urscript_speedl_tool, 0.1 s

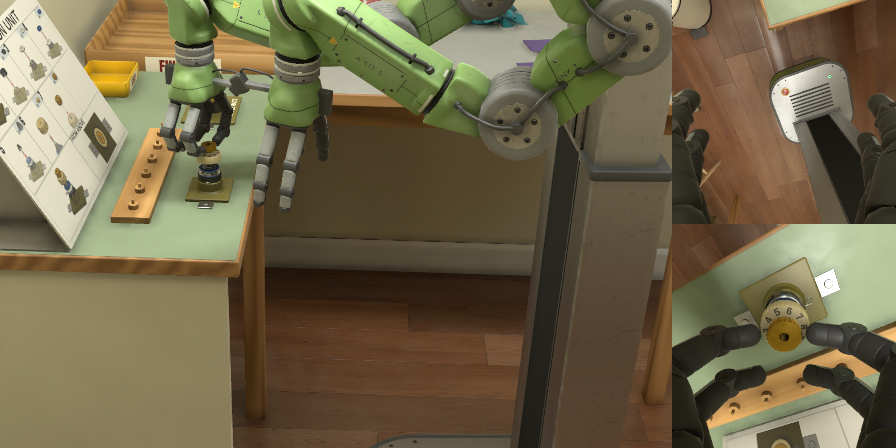R -203 724 1575, 1 100 0, -44 0 -90, 31, tips 18 -23 131, 18 23 130, -18 22 131, -18 -22 130. L -46 648 1335, -4 100 8, 32 -6 95, 126, tips 18 74 147, 18 -74 147, -18 -74 147, -18 74 147. Base. Camera 795, 1 48 88, 100 -2 0

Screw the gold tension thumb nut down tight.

speedl(in_tool([0.003, 0.036, -0.001, 0.01, 0.03, -2.08]), a=5) # right
rq_move(193) # right
set_thumb([0.000, 0.000, 0.000]) # right
set_index([0.000, 0.000, 0.000]) # right
set_middle([0.000, 0.000, 0.000]) # right
set_ring([0.000, 0.000, 0.000]) # right
speedl(in_tool([0.000, 0.000, 0.000, 0.00, 0.00, 0.00]), a=5) # left
rq_move(0) # left
set_thumb([0.000, 0.000, 0.000]) # left
set_index([0.000, 0.000, 0.000]) # left
set_middle([0.000, 0.000, 0.000]) # left
set_ring([0.000, 0.000, 0.000]) # left
set_base([0.000, 0.000, 0.00])
